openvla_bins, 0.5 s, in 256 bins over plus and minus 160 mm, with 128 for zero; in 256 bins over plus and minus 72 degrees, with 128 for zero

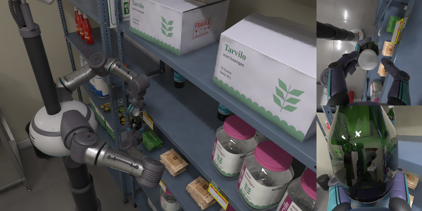R -97 90 1213, 16 -55 82, 99 10 -12, 34, tips 0 -27 96, 8 19 96, -8 19 96. L -98 28 1136, -15 66 73, 78 -38 50, 41, tips 0 27 96, 8 -26 97, -8 -26 97. Camera 837, 1 -79 -61

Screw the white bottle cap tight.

128 128 128 128 128 128 61 128 128 128 128 128 128 128 128 128 127 127 128 124 56 49 128 128 128 128 128 128 128 128 128 128
